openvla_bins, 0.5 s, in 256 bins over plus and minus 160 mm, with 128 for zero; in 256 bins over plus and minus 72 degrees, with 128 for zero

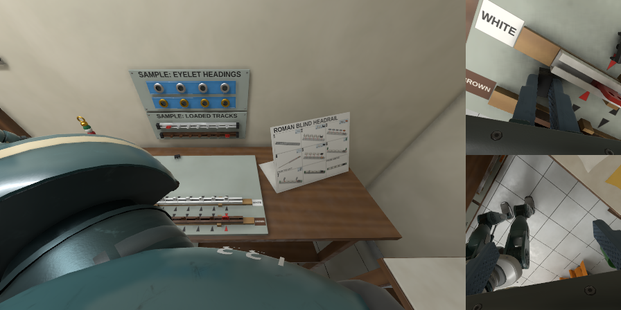R 405 167 2, 0 74 68, 77 43 -47, 110. L -397 210 611, 1 73 68, 96 -20 21, 15. Base. Head 40 43. Camera 614, 0 -73 -68

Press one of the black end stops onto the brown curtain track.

128 128 128 128 128 128 255 130 115 84 128 141 141 16 128 128 128 128 128
